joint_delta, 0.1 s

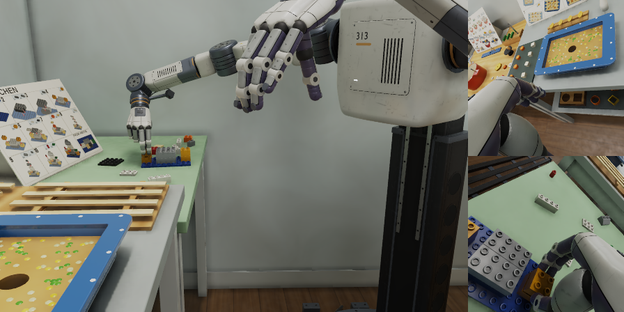R joints 61 75 -83 35 139 -86 -114, 410 -668 811, 1 1 -100, 44 90 1, 26, tips 15 26 124, 23 67 125, 6 67 125, -10 43 56, -22 42 51. L joints 75 38 -45 104 53 -103 45, 592 199 1085, 0 0 -100, -100 0 0, 96, tips 15 12 123, 21 -106 124, 4 -106 125, -13 -107 122, -28 -104 102. Torso joints 647. Base. Camera 941 592 1150, -55 -79 -26, -82 58 -1

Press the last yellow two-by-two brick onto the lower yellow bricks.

R499499500498500500499485t502527491i499487496m499486495r500500500l501499501 B500500500
